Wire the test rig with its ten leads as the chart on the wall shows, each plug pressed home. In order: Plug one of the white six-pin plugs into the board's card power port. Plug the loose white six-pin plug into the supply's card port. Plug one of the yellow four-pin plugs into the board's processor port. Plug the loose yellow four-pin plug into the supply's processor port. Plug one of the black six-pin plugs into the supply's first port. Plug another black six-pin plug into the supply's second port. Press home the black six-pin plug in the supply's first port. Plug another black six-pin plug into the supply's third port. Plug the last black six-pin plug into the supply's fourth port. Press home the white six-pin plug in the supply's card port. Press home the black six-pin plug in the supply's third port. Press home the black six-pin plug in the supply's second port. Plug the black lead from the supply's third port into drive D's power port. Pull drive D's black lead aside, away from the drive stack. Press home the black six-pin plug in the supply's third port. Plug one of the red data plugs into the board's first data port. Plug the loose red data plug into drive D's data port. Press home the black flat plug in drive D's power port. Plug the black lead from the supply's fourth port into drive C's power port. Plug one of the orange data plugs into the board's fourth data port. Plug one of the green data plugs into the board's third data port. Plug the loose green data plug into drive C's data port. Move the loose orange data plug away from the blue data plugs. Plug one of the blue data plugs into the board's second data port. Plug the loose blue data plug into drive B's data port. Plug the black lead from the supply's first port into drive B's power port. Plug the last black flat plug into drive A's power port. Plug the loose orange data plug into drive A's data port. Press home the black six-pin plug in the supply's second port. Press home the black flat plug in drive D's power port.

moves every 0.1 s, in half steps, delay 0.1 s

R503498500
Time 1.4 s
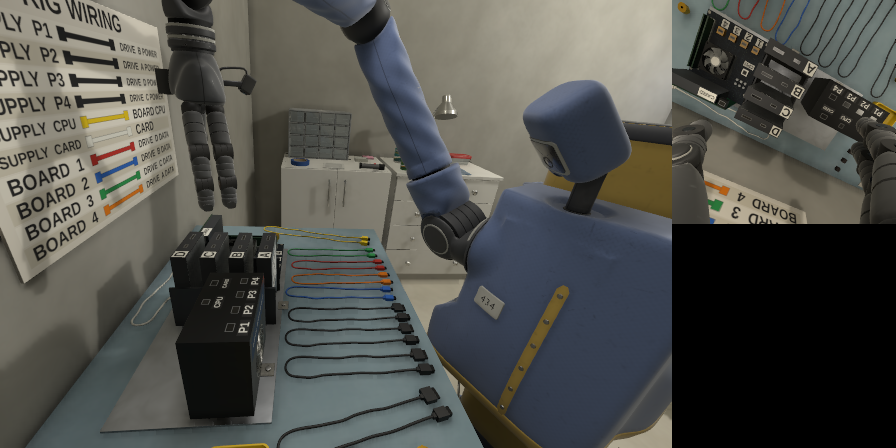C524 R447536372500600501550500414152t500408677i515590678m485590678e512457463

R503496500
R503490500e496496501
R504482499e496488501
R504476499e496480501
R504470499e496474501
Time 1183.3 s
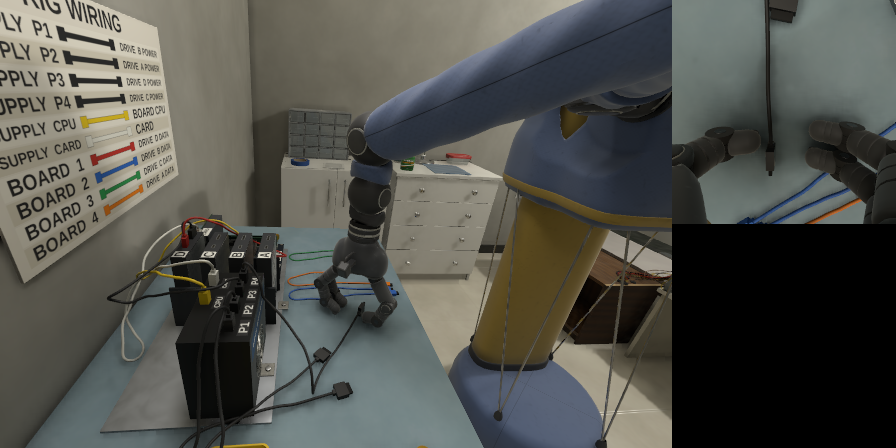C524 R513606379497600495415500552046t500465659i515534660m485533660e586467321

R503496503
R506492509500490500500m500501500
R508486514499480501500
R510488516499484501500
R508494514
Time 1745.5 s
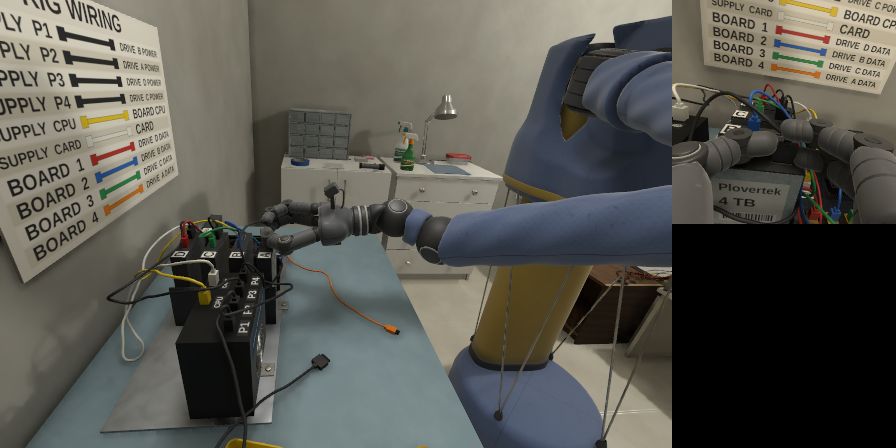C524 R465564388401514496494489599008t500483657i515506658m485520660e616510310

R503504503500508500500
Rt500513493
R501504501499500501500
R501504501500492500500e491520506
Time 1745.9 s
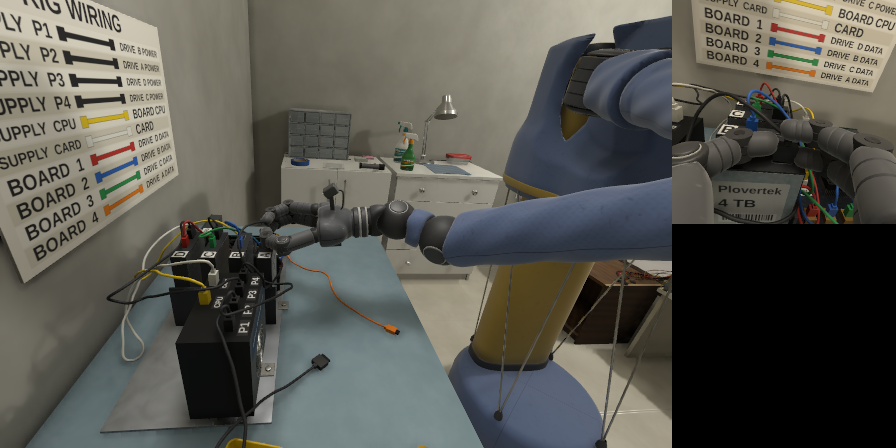C524 R465564388401514501499488599007t500483658i515505658m485520660e617507310

R501504501500488500500e489530508
R503504503499490501500
R503504503499500501500
R500502503499508501500
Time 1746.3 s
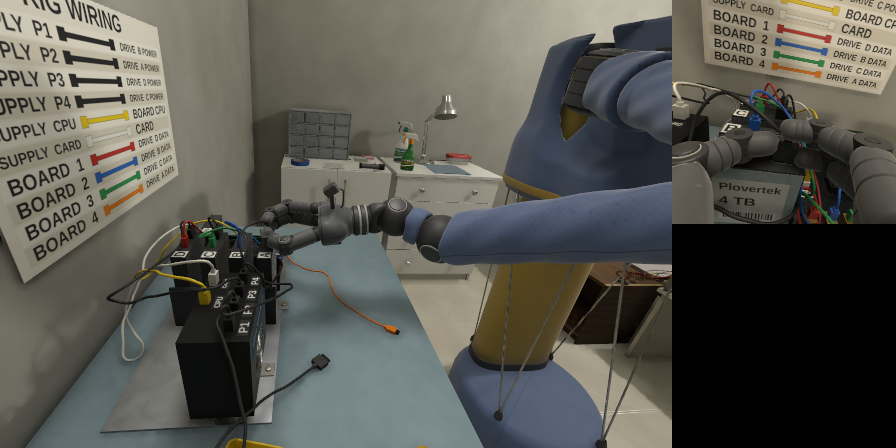C524 R465564388401514495493488599007t500483658i515505658m485520660e616511311

R501502501
R501502501500500500500
hold
hold
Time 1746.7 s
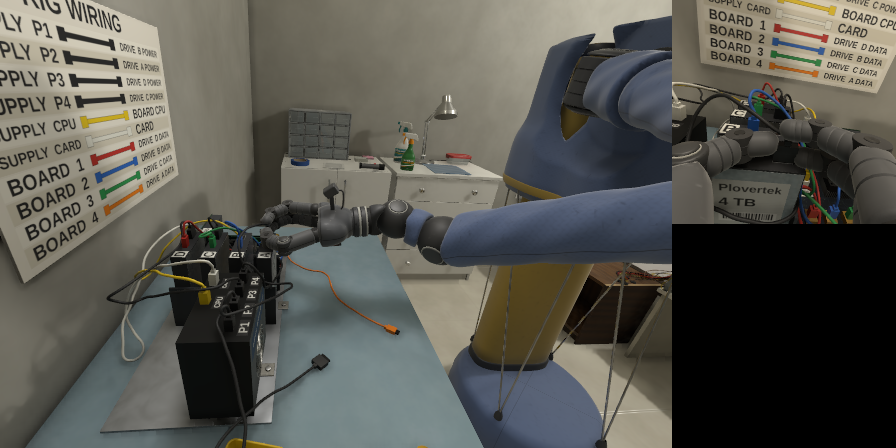C524 R465564388401514497496488599007t500483658i515505658m485520660e617509310

Ri500492496
Rt500508495i500499498m500490496
Rt500497499i500511501m500499498
Rt500490501i500519501m500505499
Rt500489502i500519501m500506500
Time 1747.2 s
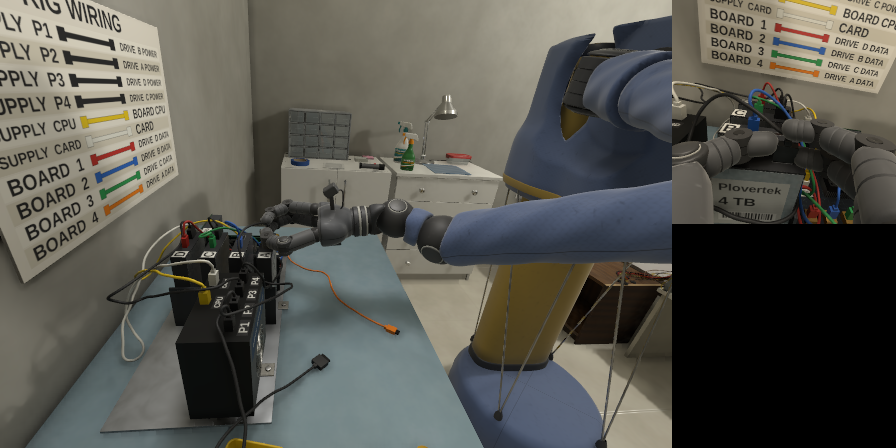C524 R465564388401514497495488599010t500482657i515509659m485521660e617509310

Ri500514501m500506501
Rt500497500i500505500
Rm500505501
Ri500499500m500504501
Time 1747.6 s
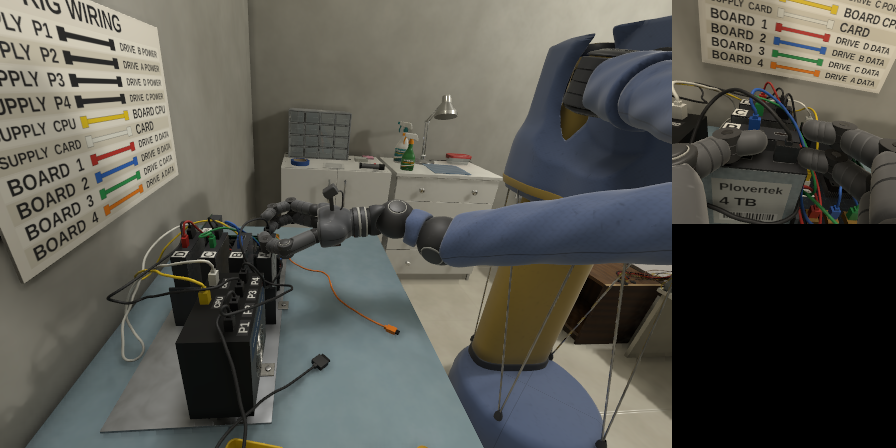C524 R465564388401514497495488599032t500472659i515527660m485525659e617509310

Rt500501500m500503501
R503498506m500501501
Rm500500501
R504496504
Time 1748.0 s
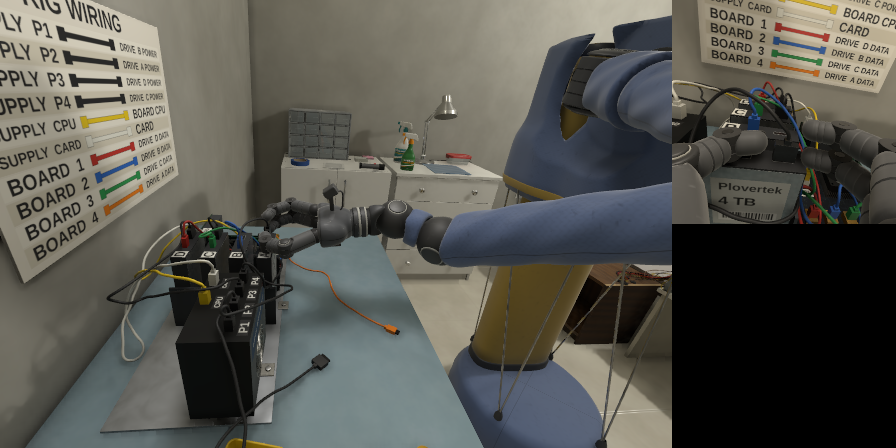C524 R465565388401514497495488599033t500472658i515527660m485529660e617510310

R516494504m500498500
R528494503
R537492503m500498499e520496495
R540482503e521488493
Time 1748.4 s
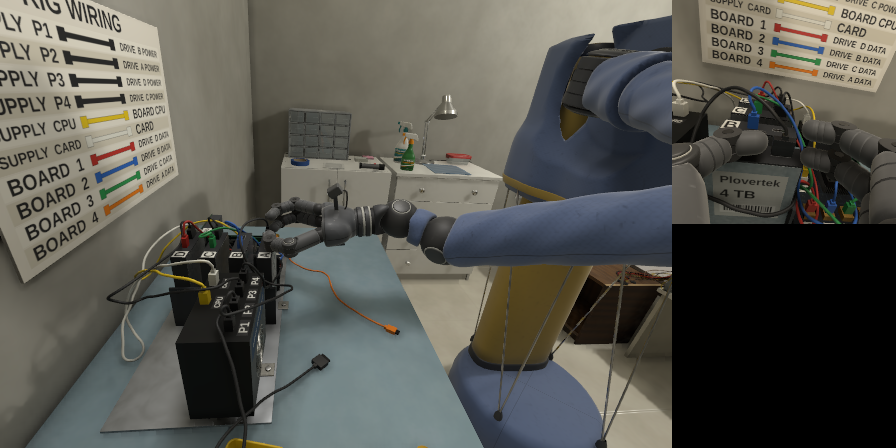C524 R468564389401514497495488599032t500473658i515527660m485528661e619510310

R544458505e531474489
R545442503e533462488
R531456503e520468492
R511482503e506488497
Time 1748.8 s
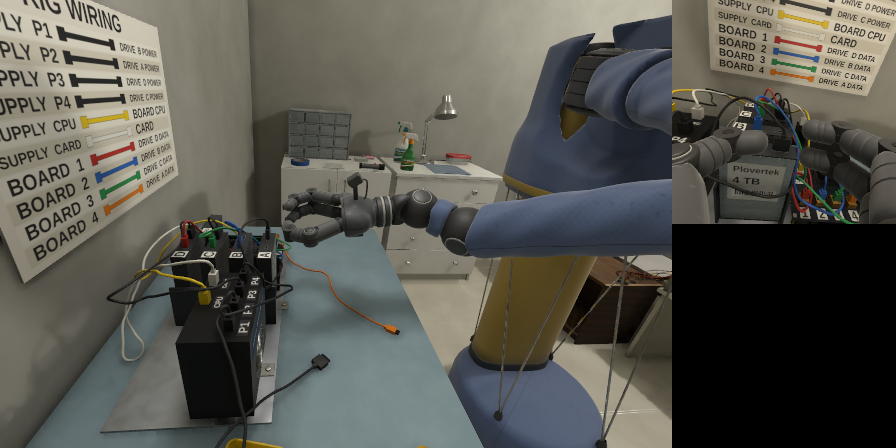C524 R477557389401514497495488599031t500473658i515527660m485527660e626505307

Re497498500
hold
Rt500499501i500500501m500500501
Rt500492507i500507507m500507507
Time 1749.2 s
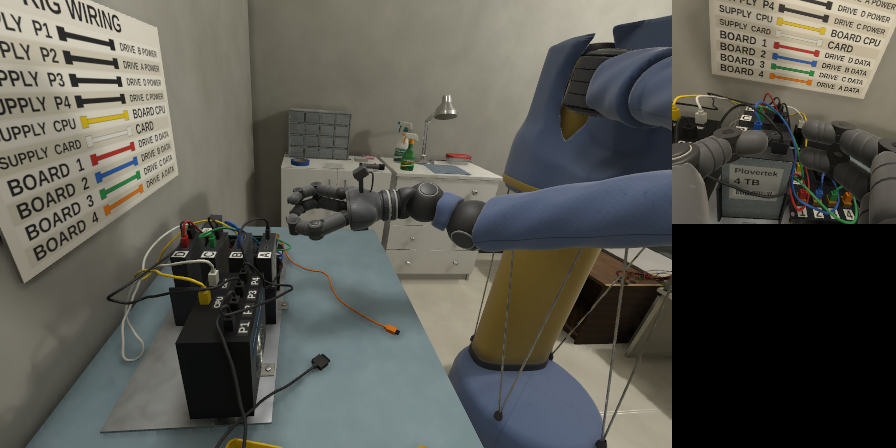C524 R478555389401514497495488599031t500473658i515527660m485527660e626503307

Rt500474518i500527517m500527517
Rt500457519i500549518m500549518
Rt500451510i500553509m500553509
hold
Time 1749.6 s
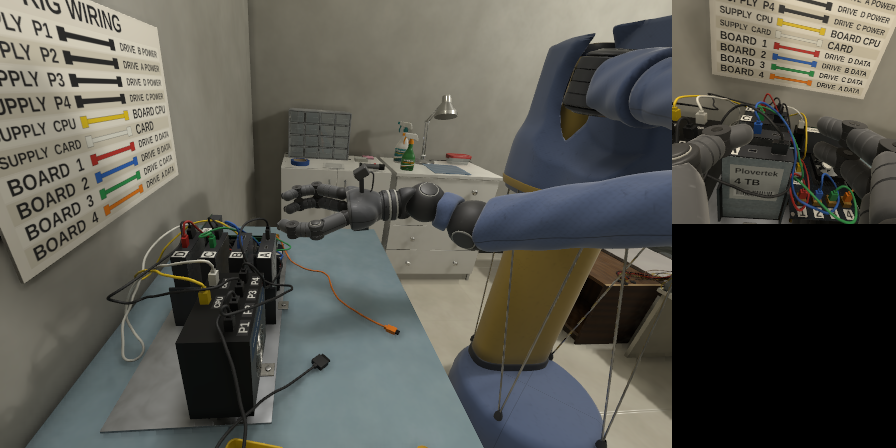C524 R478555389401514497495488599086t500446677i515554678m485555678e627503307

Rt500479497i500516498m500516498
Ri500505499m500505499
hold
R503496503499500499500t500504500i500496500m500496500
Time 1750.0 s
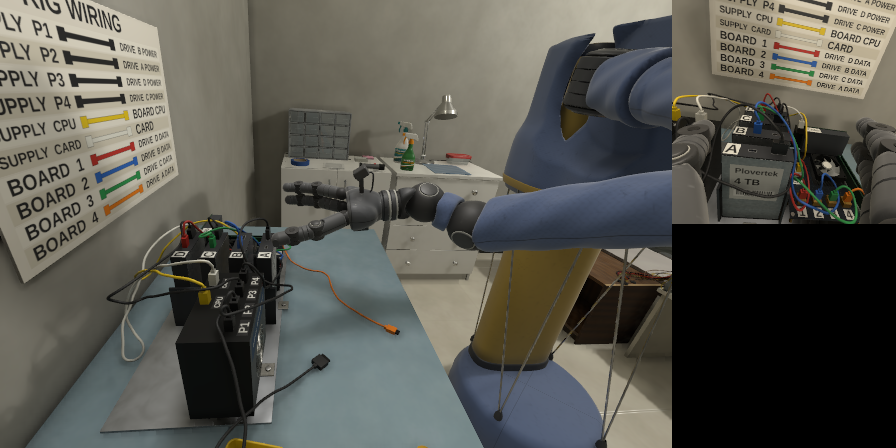C524 R478555389401514497495488599152t500409677i515590678m485590678e627503307

R503490500500496489500t500512500i500488500m500488500e503476497
R506484497502492476500e507446493
R507480496502490470500t500509499i500490499m500490499e489400494
R507480496502492470500t500507499i500490499m500490499
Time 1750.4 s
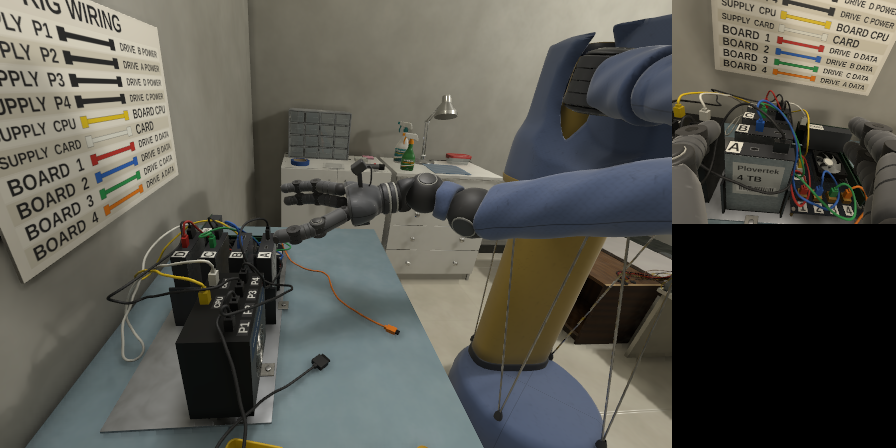C524 R478554388403523495492488599138t500419677i515580679m485580679e628498306

R504480496502492473500t500506500i500489500m500489500
R507484496502492473500t500506500i500488500m500488500
R506484497503492472500t500507500i500488500m500488500e432334539
R506482494505492470500t500507500i500488500m500488500e429340550
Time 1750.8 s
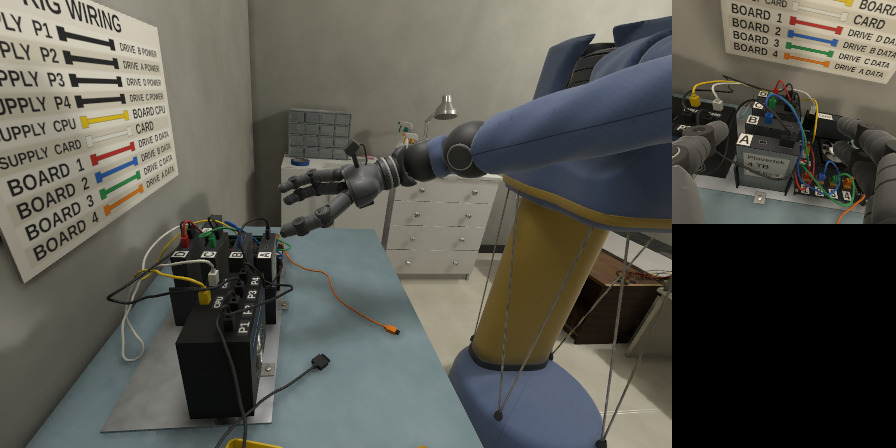C524 R480551387409541489483489598117t500427677i515567678m485567678e619469308

R506480494505492468500t500508500i500488500m500488500e429350561
R506480494508490465500t500508500i500488500m500488500e433360568
R506480494508488462500t500509500i500488500m500488500
R504480493509486461500t500509500i500488500m500488500
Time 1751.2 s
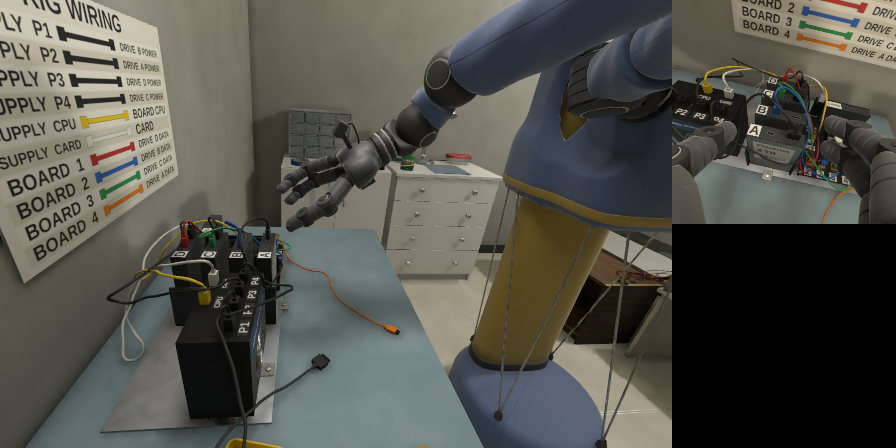C524 R481548385421560487476489596092t500437677i515552678m485552678e607437319

R504480496510486462500t500510500i500488500m500488500
R503480494510486462500t500509500i500488500m500488500
R500484497513486462500t500511500i500488500m500488500
R499486501515484463500t500512500i500488500m500488500e457472539
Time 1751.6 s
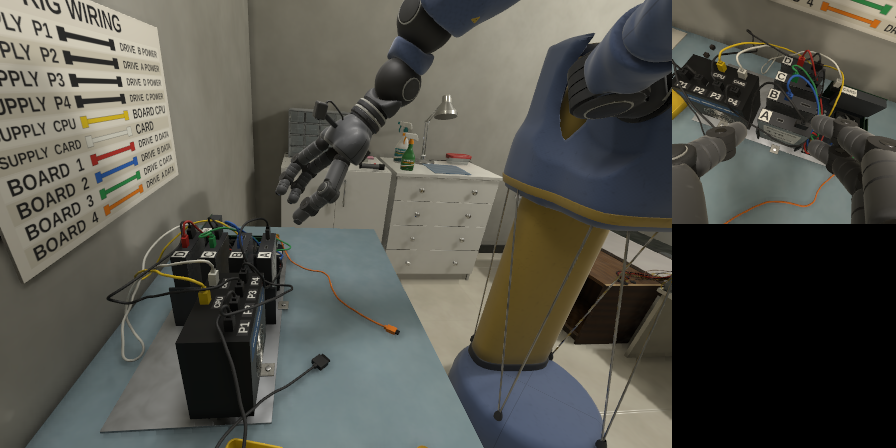C524 R482545383441579485464491593066t500448677i515537678m485537678e600419331

R496488501515482466500t500512500i500488500m500488500e454480536
R493490504516482468500t500512500i500495500m500495500e452492531
R490494507516480470500t500513500i500495500m500495500
R486498511516476473500t500513500i500497500m500497500
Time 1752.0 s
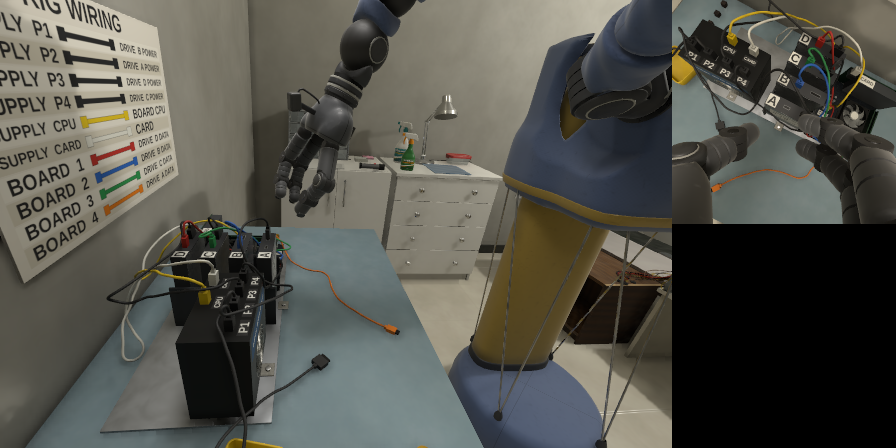C524 R481544383464593488450492586038t500463677i515524678m485524678e592414338

R479506515516474476500t500502499
R473512521516472479500t500507497i500493498m500492498
R469516525514468483500t500505500i500499500m500499500
R467518526514466486500t500509498i500495498m500495498
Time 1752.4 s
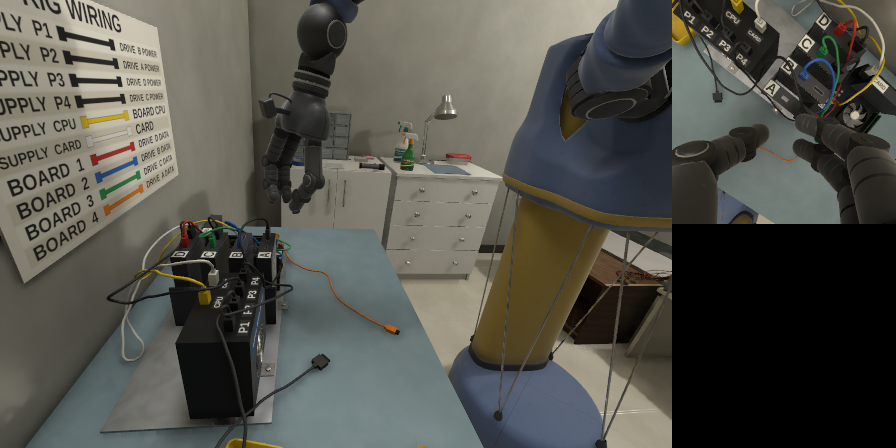C524 R477545386483599495433493574024t500473676i515520678m485520678e581418342

R467520529514466489500t500514495i500490496m500490496
R469520528513468490500t500500501i500502501m500503501
R479512521510478493500m500506502
R493502510
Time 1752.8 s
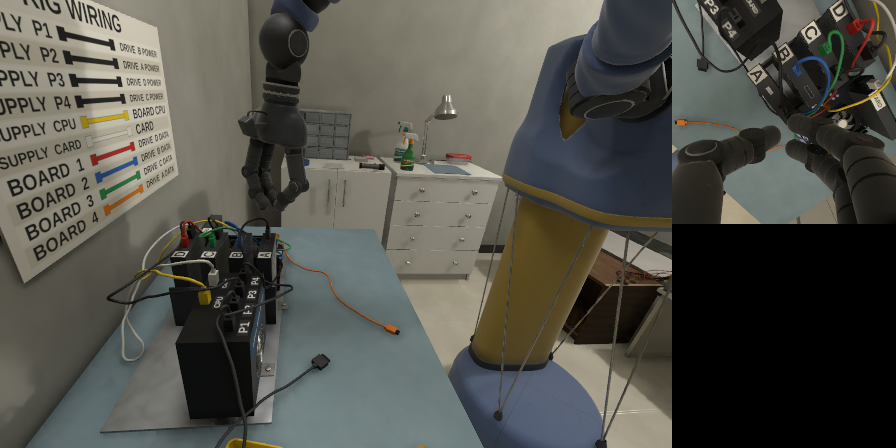C524 R470550391493600503416493554006t500485673i515513675m485513676e570427345

R501496504500498500500t500497501
hold
Ri500501500
hold
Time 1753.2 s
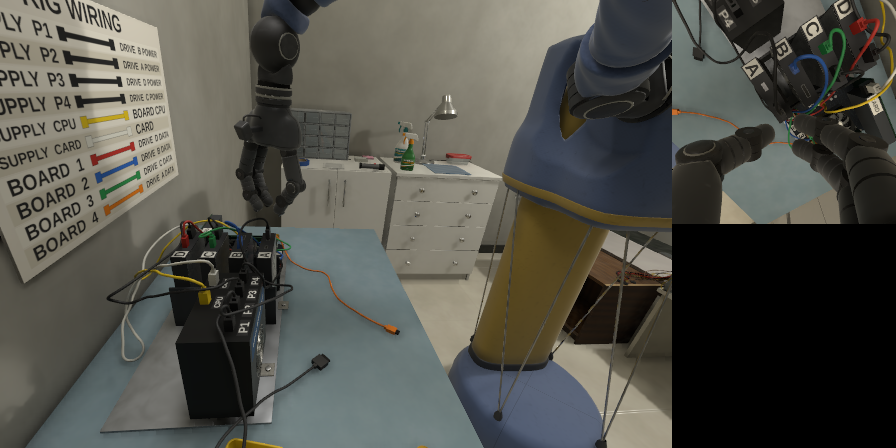C524 R469551392495600504414493550019t500478676i515520678m485520678e569428345

R501500501
R503508500e490508504
R503520497e489516503
R503528494e486522500
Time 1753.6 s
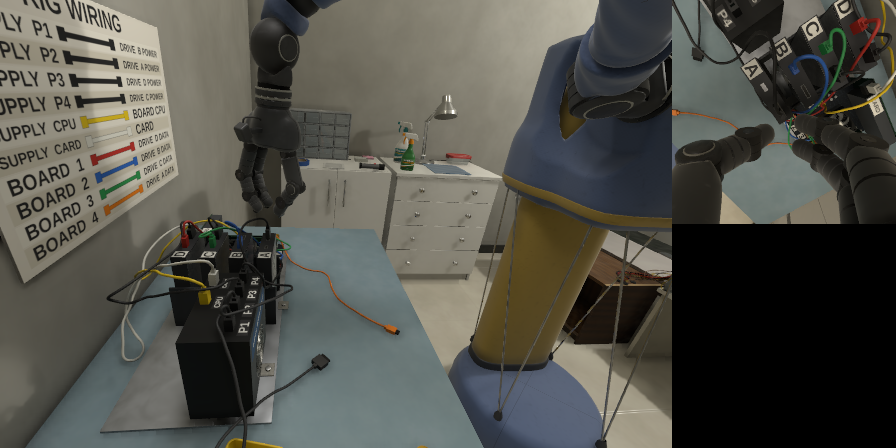C524 R469552392495600504414493550020t500478676i515520678m485520678e568429345

R503528494e487524498
R503522497e489518500
R504516499500500500500
R503510500
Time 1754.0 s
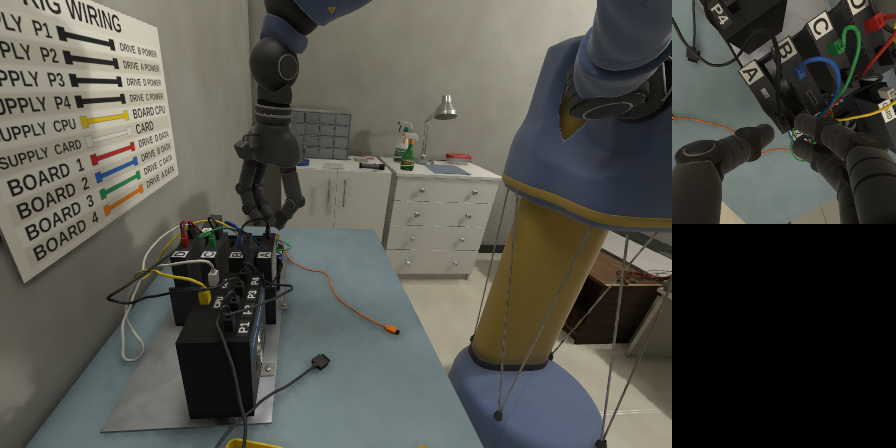C524 R469559391495600505414493550020t500478676i515521678m485520678e567432345

R501510501
R501506501
hold
hold
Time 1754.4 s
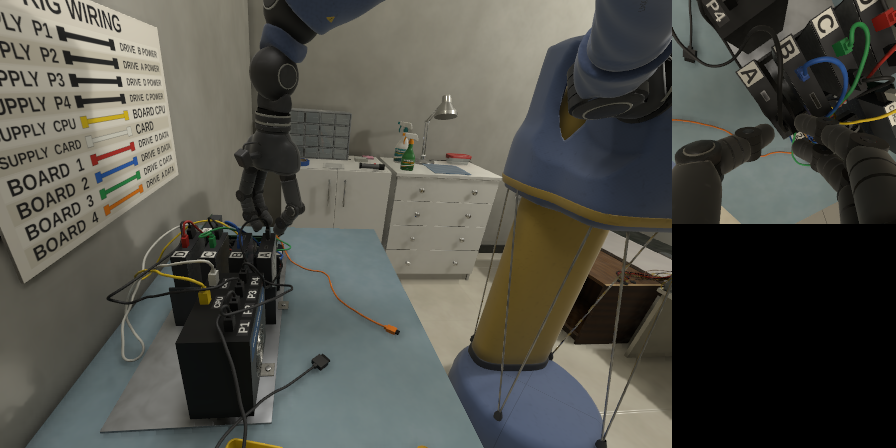C524 R469561390495600505414493550020t500478676i515521678m485520678e567433344

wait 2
Rt500505500i500495500m500496500
hold
Rt500505500i500495500m500496500
Rt500505500i500495500m500496500
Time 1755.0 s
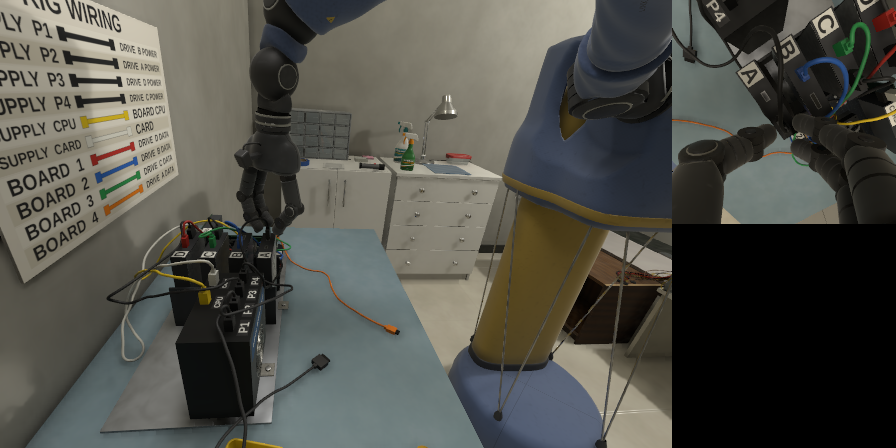C524 R469561390495600505414493550014t500481677i515517678m485518678e567433344

Rt500505500i500495500m500496500
Rt500505500i500495500m500496500
Rt500505500i500495500m500495500
Rt500500499i500495500m500495500
